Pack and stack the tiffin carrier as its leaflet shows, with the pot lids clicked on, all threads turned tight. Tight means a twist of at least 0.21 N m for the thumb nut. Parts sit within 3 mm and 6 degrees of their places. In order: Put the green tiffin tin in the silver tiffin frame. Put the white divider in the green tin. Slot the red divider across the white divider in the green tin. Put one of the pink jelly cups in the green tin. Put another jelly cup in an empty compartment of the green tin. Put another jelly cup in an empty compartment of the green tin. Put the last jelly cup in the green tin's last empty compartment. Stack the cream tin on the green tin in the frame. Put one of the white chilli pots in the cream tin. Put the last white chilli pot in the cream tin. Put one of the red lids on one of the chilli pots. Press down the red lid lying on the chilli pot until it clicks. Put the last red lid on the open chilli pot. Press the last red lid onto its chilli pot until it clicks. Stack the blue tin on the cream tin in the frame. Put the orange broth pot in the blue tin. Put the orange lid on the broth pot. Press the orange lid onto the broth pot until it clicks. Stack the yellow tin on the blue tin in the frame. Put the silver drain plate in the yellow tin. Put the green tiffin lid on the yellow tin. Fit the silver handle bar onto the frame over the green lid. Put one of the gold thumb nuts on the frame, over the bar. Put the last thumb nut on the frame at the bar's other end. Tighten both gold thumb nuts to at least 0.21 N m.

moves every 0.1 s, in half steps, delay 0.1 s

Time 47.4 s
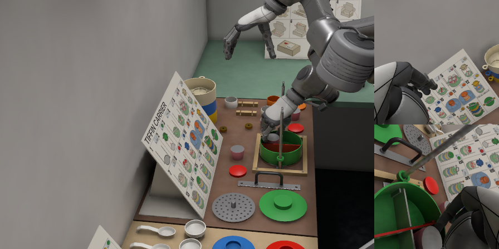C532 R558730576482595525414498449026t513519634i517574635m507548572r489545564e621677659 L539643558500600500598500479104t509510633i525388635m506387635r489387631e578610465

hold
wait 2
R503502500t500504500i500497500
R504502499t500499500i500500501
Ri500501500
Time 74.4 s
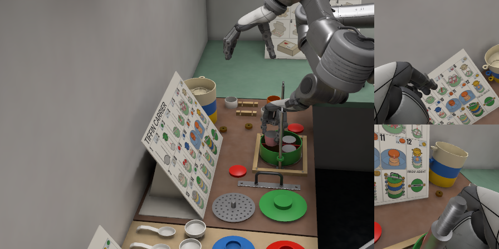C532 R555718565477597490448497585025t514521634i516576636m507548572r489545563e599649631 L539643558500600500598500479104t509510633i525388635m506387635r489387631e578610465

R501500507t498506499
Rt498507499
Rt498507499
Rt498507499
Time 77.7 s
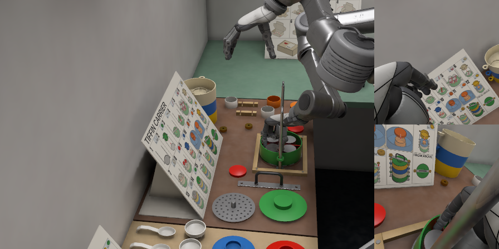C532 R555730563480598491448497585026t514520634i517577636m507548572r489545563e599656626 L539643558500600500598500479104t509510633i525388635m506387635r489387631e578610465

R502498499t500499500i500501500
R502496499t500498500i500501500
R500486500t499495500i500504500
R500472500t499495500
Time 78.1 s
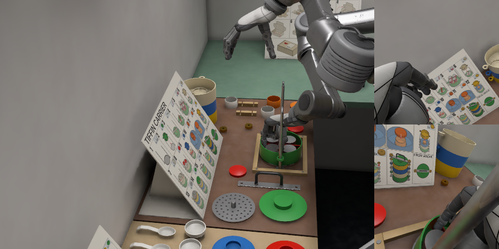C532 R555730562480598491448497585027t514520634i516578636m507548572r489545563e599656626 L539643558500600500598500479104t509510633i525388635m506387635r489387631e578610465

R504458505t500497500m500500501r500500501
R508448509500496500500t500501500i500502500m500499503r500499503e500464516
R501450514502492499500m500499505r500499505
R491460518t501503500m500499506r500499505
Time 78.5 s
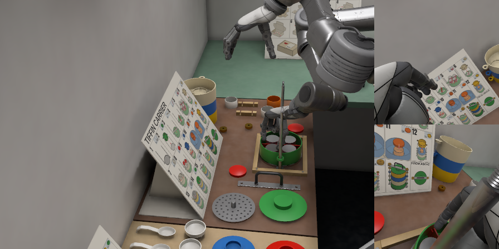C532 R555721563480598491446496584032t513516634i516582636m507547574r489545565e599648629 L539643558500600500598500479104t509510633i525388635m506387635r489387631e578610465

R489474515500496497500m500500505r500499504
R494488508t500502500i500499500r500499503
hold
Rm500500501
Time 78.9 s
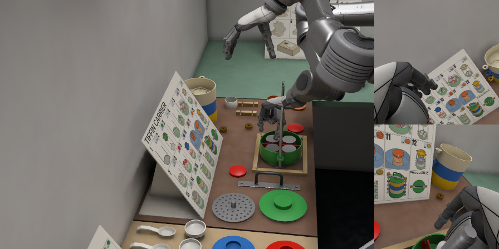C532 R553717566482598491444497583030t513519634i516582636m507547579r489544570e599646631 L539644558500600500598500479104t509510633i525388635m506387635r489387631e578610465

hold
Rt500499500i500502500m500500501
Rt499493501i501509501m499501512r500499506
Rt497483501i504520501m498510534r499502528
Rt496475499i506522500m499540550r498523552
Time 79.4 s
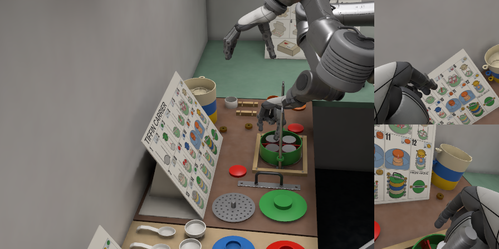C532 R553717566481598491444497583041t512512635i518592637m506547594r489542580e599646631 L539643558500600500598500479104t509510633i525388635m506387635r489387631e578610465

Rt497478498i506520498m500562542r497562553
Rt498486498i505512498m502555521r500562532
Rm502527503r501547508
Rm501510499r502520498
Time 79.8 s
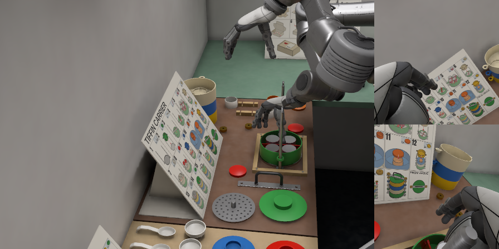C532 R553717566481598491444497583104t509490633i524612635m507609636r488605633e599646631 L539643558500600500598500479104t509510633i525388635m506387635r489387631e578610465

hold
R496496508500498500500t500503500i500496500m500497500r500496499 L504504492
R488490520500494500500t501506500i500493500m500491500r500490500 L501512476
R477482535502488499500t501509500i500491500m500488500r500488500 L500522453500504500500
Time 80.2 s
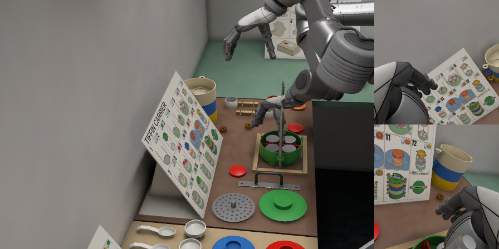C532 R552716568482598491442497582098t509493633i525608635m507607635r488607631e600645633 L538645556500600500598500479104t509510633i525388635m506387635r489387631e578611463

R465474552502482499500t502510500i500491500m500489500r500489500 L501532432500510500500
R458468565502476496500t502511500i500490500m500489500r500489500e526460567 L500542418500518500500
R453462572502470496500t502511500i500489500m500495500r500495500e532456567 L499546408500524500500
R453460572503466495500t501507500i500495500m500495500r500495500e535460565 L500548402500528500500
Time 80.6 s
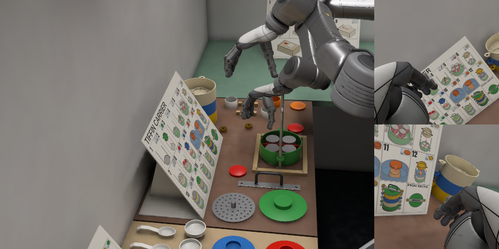C532 R543710581486599490429498570072t511506633i525595635m507594635r489594631e605637646 L538654539500600500594500467104t509510633i525388635m506387635r489387631e584618444

R455460571505464496500t500502500i500499500m499500500e535466559 L500550402500530500500
R456464570505464496500t500505500i500498500m500497500e533470550 L501554403502530499500
R454466566505466496500t500502500i500498500m500499500 L502554405502528499500
R454470564503466497500t500504500 L502554408500524500500
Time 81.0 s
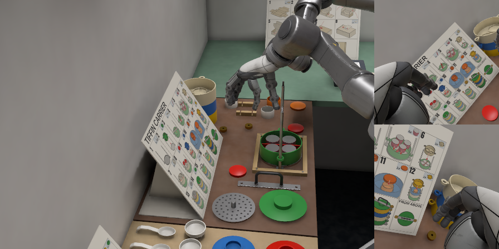C532 R533702595493599491413498549064t512511633i525592635m506592635r489592631e612630657 L537665518500600500585501447104t509510633i525388635m506387635r489387631e597624423

R455470562504466499500t500500501i500499500m500499500 L502554411500516500500
R454472564506466498500 L502548423499510498500e548502458
R450476562506464498500 L503538438
R447480564504464499500 L503522459
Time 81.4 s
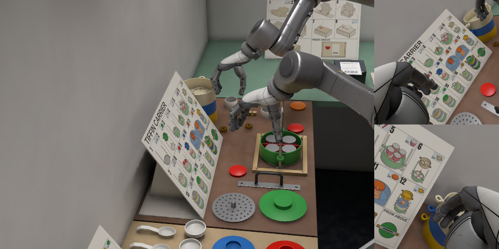C532 R524697607497600493404499528063t512511634i525591635m506591635r489592631e616627661 L537675503500600500580500440104t509510633i525388635m506387635r489387631e606625414

R442482565504466499500e500490497 L502510483
R436484568506466501500e487496485
R432490569506468501500e478504474 L501498502500500500500
R433500563506472501500
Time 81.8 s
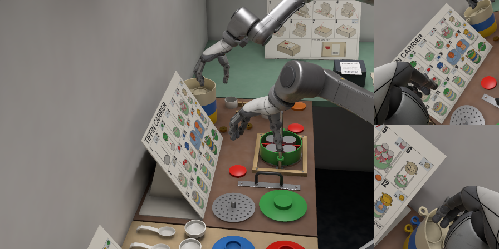C532 R509694623500600497400500499063t512511634i525591635m506591635r489592631e616625660 L537677499500600500580500440104t509510633i525388635m506387635r489387631e610625411

R439506552504478502500
R458516534504484502500
R483524517 L504498502
R498522504501498502500
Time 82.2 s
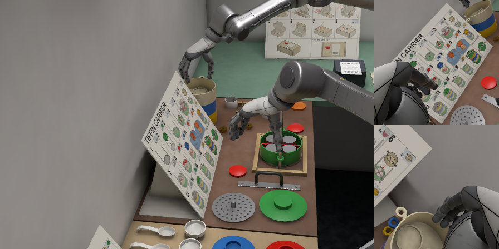C532 R500697631501600500401500487063t512511634i525591635m506591635r489592631e611630654 L537677499500600500580500440104t509510633i525388635m506387635r489387631e610625411

hold
hold
hold
hold
hold
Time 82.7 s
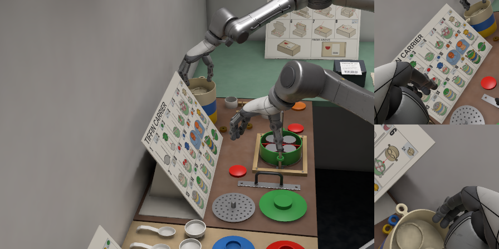C532 R500699631500600500401500487063t512511634i525591635m506591635r489592631e610631654 L537677499500600500580500440104t509510633i525388635m506387635r489387631e610625411

L503496503
L505496503
hold
hold
hold
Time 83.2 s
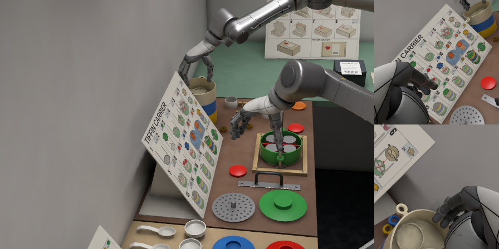C532 R500699631500600500401500487063t512511634i525591635m506591635r489592631e610631654 L537677499500600500580500440104t509510633i525388635m506387635r489387631e610625411

R502514499500502500500t499496499i500504500m500504500r500504500
R503530497498504501500t499492499i500507500m500507500r500507500
R503540497498504501500t498489499i500510500m500510500r500510500
R503540500500502500500t498489500i500511500m500511500r500511500
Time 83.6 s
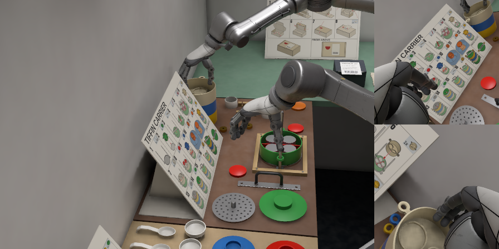C532 R500703630500600500401500489073t511506634i525596635m507596635r489597631e610633654 L537677499500600500580500440104t509510633i525388635m506387635r489387631e610625411

R503534500t498489500i500510500m500511500r500511500
R506526501t498489500i500511500m500511500r500509500
R506522501t498488499m500513500e494512489
R504520502t498486497m500513499r499507499
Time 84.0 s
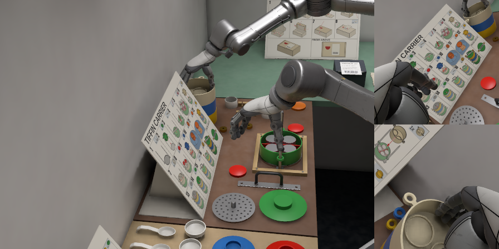C532 R499709630499600500401499489090t510501635i525610635m506605636r489607632e610637653 L537677499500600500580500440104t509510633i525388635m506387635r489387631e610625411

R506520501t498483495m500513498r499509499
R508518501t497481494m500514497r499510499
R510516502t497479493m500515497r498511498
R510512502t497475492m500516496r498511497
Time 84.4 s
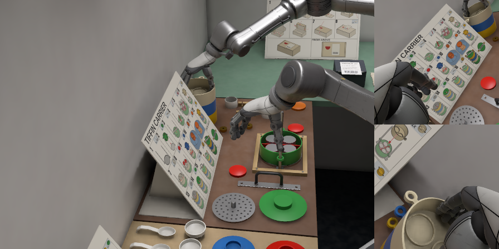C532 R500710630499600500401499489088t511505635i525612635m506606637r490609633e609637653 L537677499500600500580500440104t509510633i525388635m506387635r489387631e610625411

R511510501t496473492m500517496
R511510501m500518495r497512496
R510508502t496471491m500519495
Rt496470490m500520494r497513495
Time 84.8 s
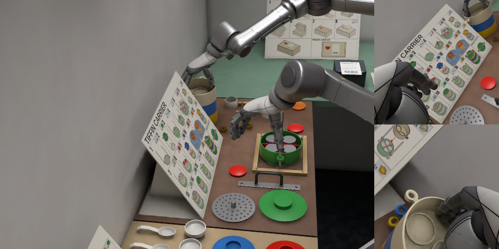C532 R501710630499600500401499489088t511505636i525612635m506607637r490610633e610637654 L537677499500600500580500440104t509510633i525388635m506387635r489387631e610625411

Rt496469490m500521494r497513495
R507508502t496467489m500522493r496514495
Rt496466488m500523493r496515495
R507508502t496466488m500524493r496515495
Rt496466487m500524492r496515494
R505506503t496465486m501525492r495515494
R506492501t495462485
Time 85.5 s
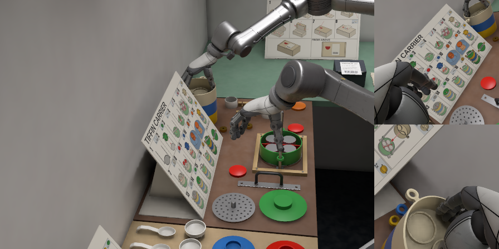C532 R501711630500600500401500489091t511504636i525612635m506610636r490612632e610637654 L537677499500600500580500440104t509510633i525388635m506387635r489387631e610625411

R509474498t495460484m501523492r495514495
R524452485
R544438472t495460484
R561434455
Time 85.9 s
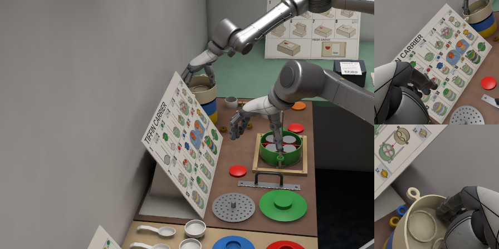C532 R504704628500600500401500489091t511505637i525612635m506612636r489613631e614631658 L537677499500600500580500440104t509510633i525388635m506387635r489387631e610625411

R567438440m502523492e525450521
R568444429t495459484r495513495e517454512
R566450423499498498500e511462504
R563454420e509464498
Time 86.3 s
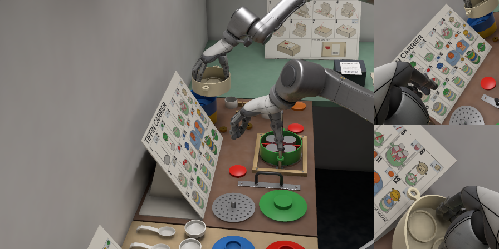C532 R517692615499600500401499489091t511505636i525612635m506611636r489613631e619621663 L537677499500600500580500440104t509510633i525388635m506387635r489387631e610625411

R564456417499496498500t495459483m502524492
R564458414t495458483r494513496
R564460414500496497500
R565464415t495457482m503524492
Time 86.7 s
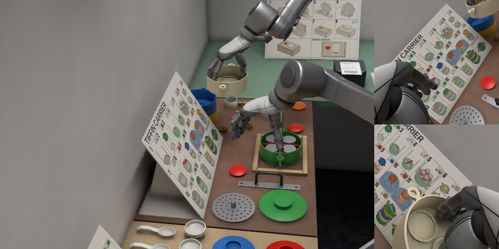C532 R530684597499600500401499488091t511505637i525612635m506612636r489614631e620615661 L537677499500600500580500440104t509510633i525388635m506387635r489387631e610625411

R569468417499496498500
R576476419t495456481r494512495e491476476
R583480424e491476476
R589488435502498499500e493478479
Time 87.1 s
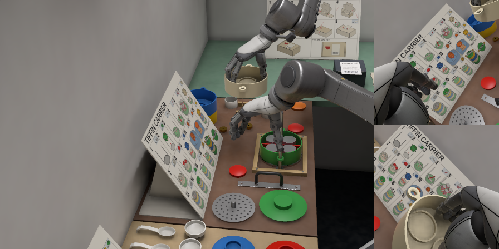C532 R545678579499600500401499486091t511505637i525612635m506612636r489614632e618609657 L537677499500600500580500440104t509510633i525388635m506387635r489387631e610625411

R594496444t495456480r494512495
R589508460t495456480m504524491
R578518475r493513495
R550528488
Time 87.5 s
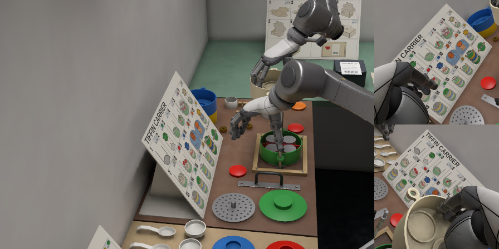C532 R563678568499600500401499485092t511503636i525612635m506611636r489612632e618608656 L537677499500600500580500440104t509510633i525388635m506387635r489387631e610625411

R523528497
R506518501t495457481m504526490 L501498502
hold
R504498502
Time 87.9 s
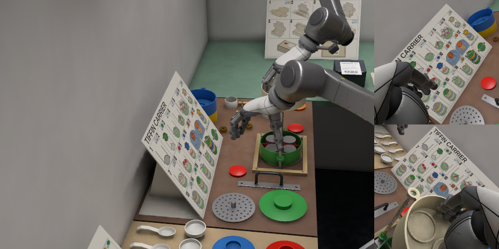C532 R567683567500600500401500485092t511504637i525612635m506611636r489613632e616611655 L537677499500600500580500440104t509510633i525388635m506387635r489387631e610625411

Rt495457481
Rt495456481m505526490
Rm505527490r492514495
Rt495456480
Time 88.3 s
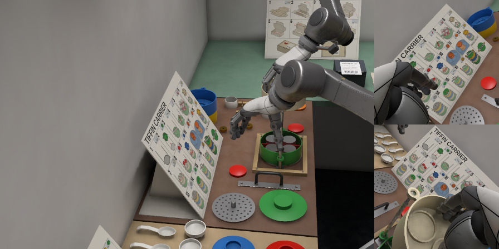C532 R568683567500600500401500485091t511504637i525612635m506611636r489613631e616611656 L537677499500600500580500440104t509510633i525388635m506387635r489387631e610625411

Rt495455480
hold
hold
R501500502501498502500m505527490
R501502502501496502500
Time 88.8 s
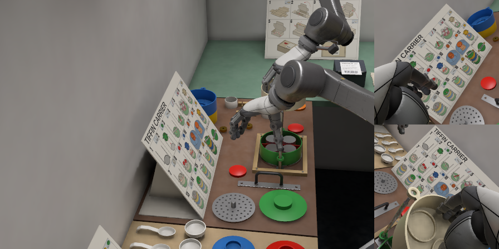C532 R567683567500600501401500484091t511504637i525612635m506612636r489613632e616611655 L537677499500600500580500440104t509510633i525388635m506387635r489387631e610625411

R501502502501496502500
R503504503503498503500
R504512502501498502500r492513495
R503518500e494512499
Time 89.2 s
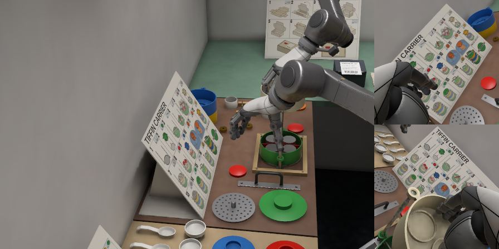C532 R567685567499600502402499482091t511504636i525612635m506612636r489613632e616613656 L537677499500600500580500440104t509510633i525388635m506387635r489387631e610625411

R503522500e493514498
R503526500e492520499
R504536502e490530500
R503548503m505527489e487540497
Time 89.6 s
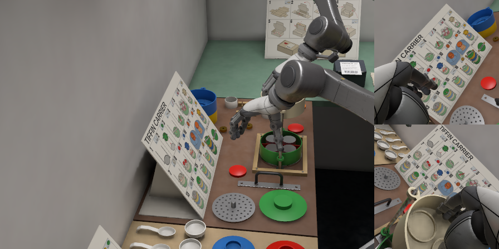C532 R567692567499600502402499482091t511505636i525612635m506612636r489613632e614617655 L537677499500600500580500440104t509510633i525388635m506387635r489387631e610625411

R501560502e485552497
R501570502e485562497
R503576500e486564499
R504576502m505528489r492512494e489566496
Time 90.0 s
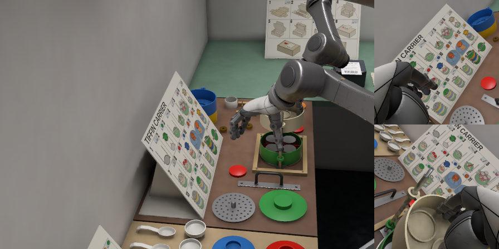C532 R567706567499600502402499482091t511504636i525612635m507612636r489613632e611629655 L537677499500600500580500440104t509510633i525388635m506387635r489387631e610625411

R504570502e492564496
R504562502e493552495
R503546500
R503532500m504529489r491515495
